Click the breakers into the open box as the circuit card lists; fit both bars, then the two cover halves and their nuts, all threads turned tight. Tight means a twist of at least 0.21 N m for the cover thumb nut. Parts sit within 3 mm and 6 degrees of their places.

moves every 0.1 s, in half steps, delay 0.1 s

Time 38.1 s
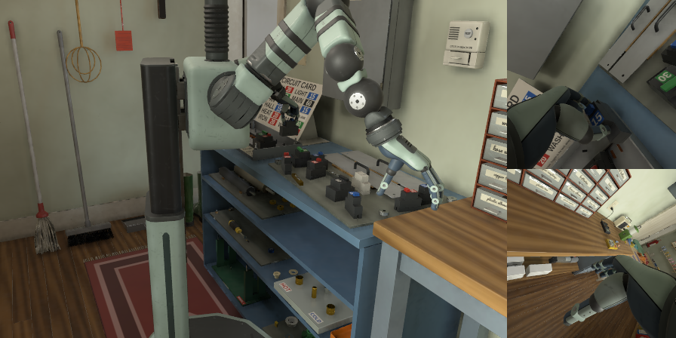C520 R572580438500600500588500452081t513490603i518589604m503590605r489590602e539497501 L533605691496600498409496460024t515486604i513437605m505462553r491464547e447565679

L424498602500498506500t503460483e467476493
L426498600500498506500e476468496
L429500596e490474501
L438504585500498504500
L453516562
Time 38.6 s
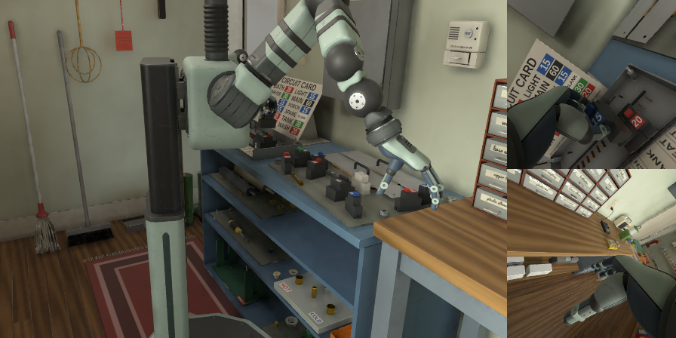C520 R572580438500600500588500452081t513490603i518589604m503590605r489590602e539497501 L515605717493600497409492459024t515486604i513437605m505462553r491464547e440561677

L469532539500500502500
L485552517500500502500t502460484
L496564502
L498556498
L498538498
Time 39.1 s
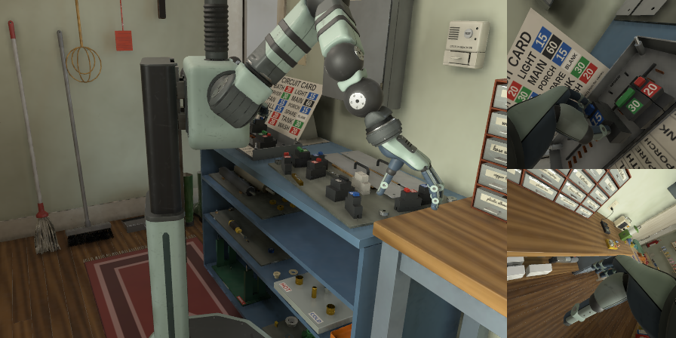C520 R572580438500600500588500452081t513490603i518589604m503590605r489590602e539497501 L508616727491600496410490458024t515486604i513437605m505462553r491464547e441561677

L498520498
hold
L500500496
hold
hold
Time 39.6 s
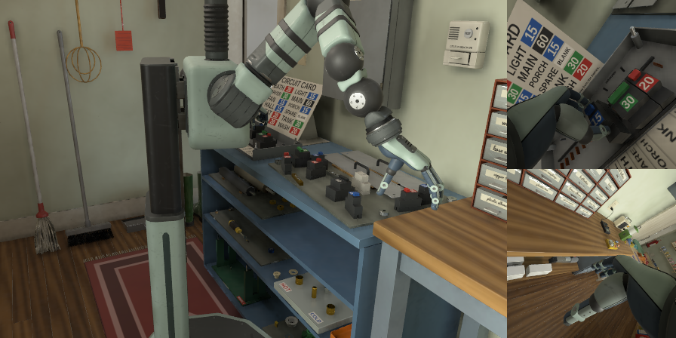C520 R572580438500600500588500452081t513490603i518589604m503590605r489590602e539497501 L508621727491600497410490458024t514486604i513437605m505462553r491464547e440562677

hold
L500500496
hold
L500498496
hold
hold
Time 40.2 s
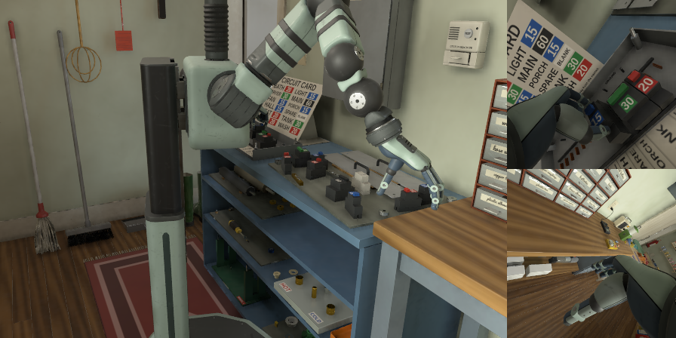C520 R572580438500600500588500452081t513490603i518589604m503590605r489590602e539497501 L508621727491600497410490458024t514486604i513437605m505462553r491464547e440562677

Lt502460484
hold
hold
hold
hold
L501510488498504498500
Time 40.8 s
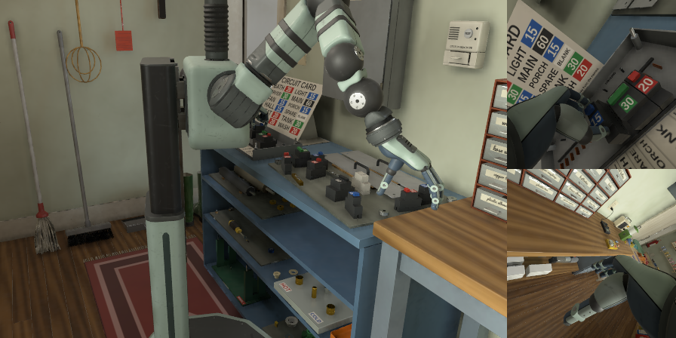C520 R572580438500600500588500452081t513490603i518589604m503590605r489590602e539497501 L508621727491600497410490458024t513486604i513436605m505462553r491464547e440562677

L503520482498506496500
L503520486
L501516492e502512500
L504512500e506506502
L506508502500500498500
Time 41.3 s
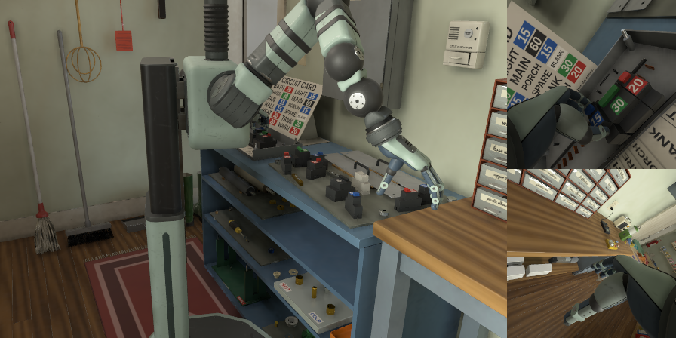C520 R572580438500600500588500452081t513490603i518589604m503590605r489590602e539497501 L509625724492600496409491460024t513486604i513436605m505462553r491464547e440564676

L500508500504500494500
L496510496507500487500
L492516497507500485500
L492518497505500488500
L496522496
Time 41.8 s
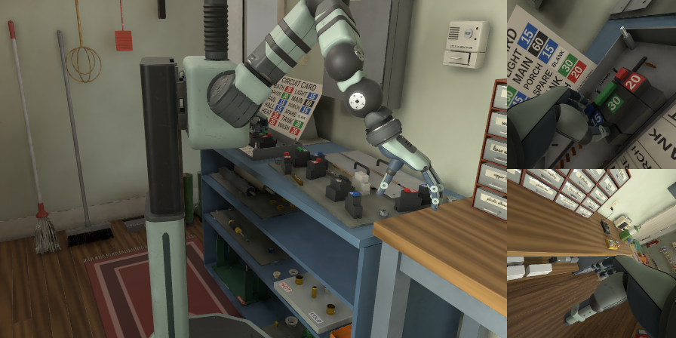C520 R572580438500600500588500452081t513490603i518589604m503590605r489590602e539497501 L508628724501600500408500460024t513486604i513437605m505462553r491464547e434567673

L498526498
L496530500
hold
L496530500
hold
hold
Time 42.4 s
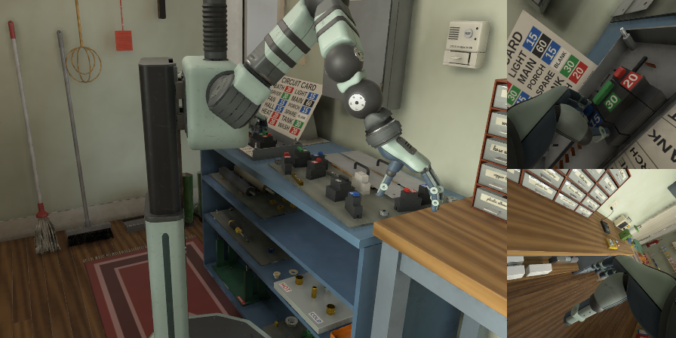C520 R572581437500600500588500452081t513490603i518589604m503590605r489590602e539497501 L508628724503600501408503460025t512487604i513438605m505462552r491464547e434568673

L496522500t502477495i503521494
L496514500t500501500i500501500
L496510500i500499500
L496508498
L496502498t500499500i500499500
L496496498t500499500i500499500
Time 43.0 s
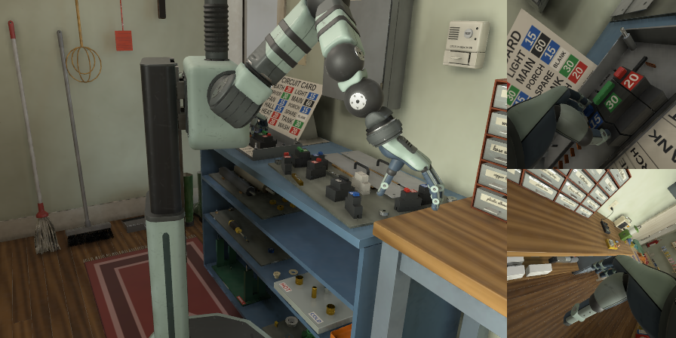C520 R572581438500600500588500452081t513490603i518589604m503590605r489590602e539497501 L509628724502600500408502460029t512490604i513436605m505462553r491464547e434568672

L496480498t500503500i500495500
L496462498t500507500i500491500m500501504r500501504
L498456498i500489500m500500505r500502505
L498456498t501504500i500493500m500500505r500502506
L500464498t501501500i500499500m500500505r500501505
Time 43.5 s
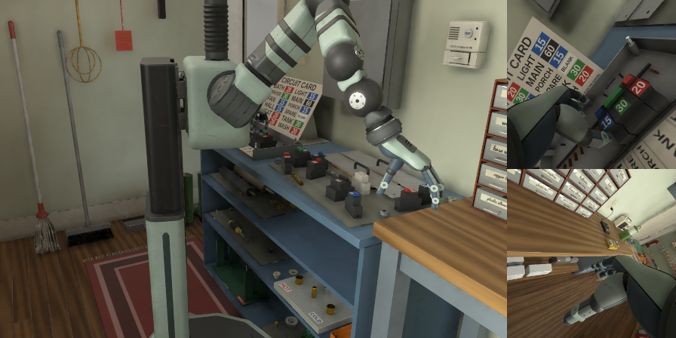C520 R572580438500600500588500452081t513490603i518589604m503590605r489590602e539497501 L508619724502600500408502460040t512496604i513425605m505463557r491466551e433565673

L500476498i500501500m500500504
L498488498t500499500m500501504r500500502
L498496498
Lr500500501
hold
B500499500
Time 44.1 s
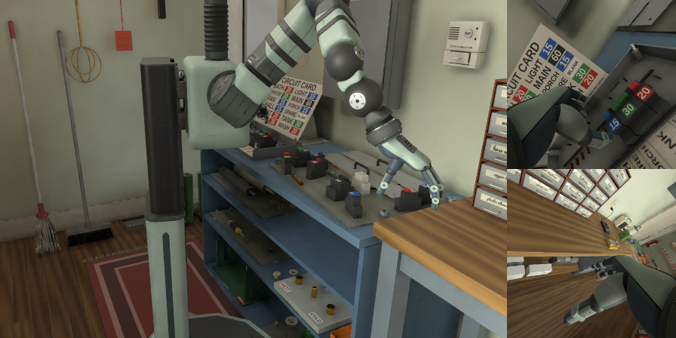C520 R572580438500600500588500452081t513490603i518589604m503590605r489590602e539497501 L508615724502600500408502460039t513496604i513426605m505464562r491466555e433565673

B502491499
B506476499
B510462499
B512454498
B511455497
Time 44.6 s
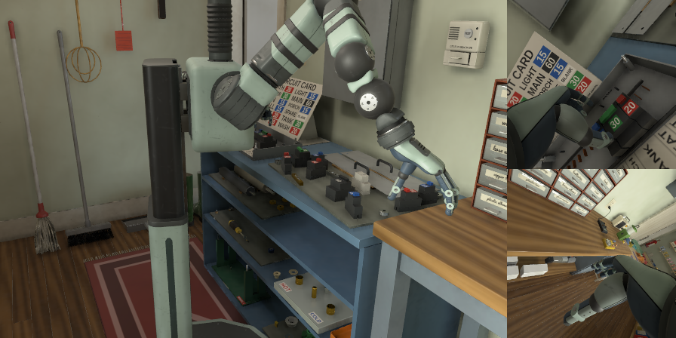C520 R578581424500600500588500452081t513490603i518589604m503590605r489590602e546497486 L515615710502600500408502461038t512496604i513426605m505464562r491466555e440565659

B509464498
B505480499
hold
hold
hold
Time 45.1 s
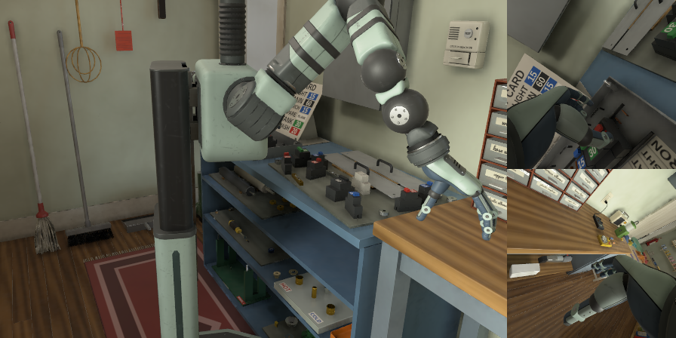C520 R582581413500600500587500451081t513490603i518589604m503590605r489590602e549496477 L520615700502600500408502461038t512496604i513426605m505464562r491466555e445565650

hold
hold
hold
hold
hold
